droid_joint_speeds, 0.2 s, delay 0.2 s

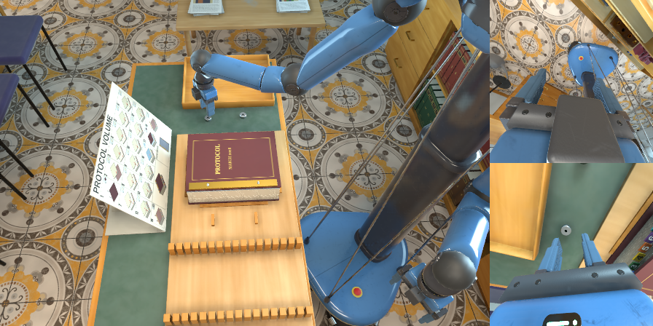R joints 50 27 65 0 -92 -53, 414 -605 79, 0 1 -100, -6 100 1, 40. L joints 19 -22 137 0 -115 -19, 269 281 167, 0 0 -100, 0 -100 0, 94. Torso joints 825. Base. Camera 743 282 1105, -27 -49 -83, -88 48 1

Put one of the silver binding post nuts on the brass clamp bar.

[0.01, 0.05, -0.21, -0.02, 0.18, -0.05, 0.58, -0.01, -0.01, 0.01, 0.00, 0.00, 0.01, 0.00, 0.000, 0.000, 0.000, 0.00]
